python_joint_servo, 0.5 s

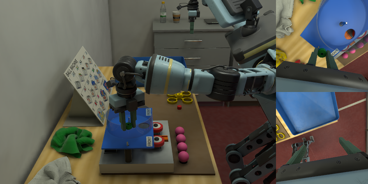R joints 39 118 7 104 121 -97 16, 380 -486 290, 0 0 -100, 0 -100 0, 110. L joints 140 51 -103 52 98 -99 129, 598 520 192, 0 0 -100, -79 -62 0, 27. Torso joints 349. Base. Camera 413 1374 728, 15 -89 -42, -99 -16 -3
right.servo_j([0.676, 2.066, 0.129, 1.807, 2.120, -1.701, 0.271])
right.gripper.move(0.110)
left.servo_j([2.446, 0.892, -1.797, 0.911, 1.717, -1.726, 2.243])
left.gripper.move(0.027)
torso.move(0.349)
base.move(0.000, 0.000, 0.000)

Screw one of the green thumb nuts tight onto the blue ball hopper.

right.servo_j([0.675, 2.067, 0.130, 1.806, 2.121, -1.701, 0.271])
left.servo_j([2.412, 0.882, -1.795, 0.840, 1.704, -1.704, 2.222])
left.gripper.move(0.017)
